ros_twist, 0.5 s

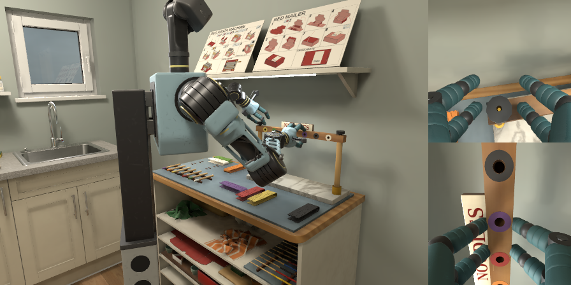R 601 184 1146, 87 50 1, 1 0 -100, 21, tips 19 -18 131, 19 19 131, -19 19 131, -19 -18 130. L 519 405 1191, 73 22 -65, 29 -96 0, 44, tips 19 30 131, 19 -30 131, -19 -29 131, -19 30 131. Base. Camera -86 -911 1368, 25 95 -20, 96 -26 -2

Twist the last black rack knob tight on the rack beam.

right_twist: {linear: {x: -0.001, y: 0.001, z: 0.000}, angular: {x: 0.00, y: 0.00, z: 0.00}}
right_gripper: {position: 0.006}
right_thumb: {thumb_x: 0.000, thumb_y: 0.000, thumb_z: 0.000}
right_index: {index_x: 0.000, index_y: 0.000, index_z: 0.000}
right_middle: {middle_x: 0.000, middle_y: 0.000, middle_z: 0.000}
right_ring: {ring_x: 0.000, ring_y: 0.000, ring_z: 0.000}
left_twist: {linear: {x: 0.000, y: 0.000, z: 0.000}, angular: {x: 0.01, y: -0.02, z: 0.01}}
left_gripper: {position: 0.025}
left_thumb: {thumb_x: 0.000, thumb_y: -0.025, thumb_z: 0.000}
left_index: {index_x: 0.000, index_y: 0.024, index_z: 0.000}
left_middle: {middle_x: 0.000, middle_y: 0.024, middle_z: 0.000}
left_ring: {ring_x: 0.000, ring_y: -0.025, ring_z: 0.000}
cmd_vel: {linear: {x: 0.000, y: 0.000}, angular: {z: 0.000}}
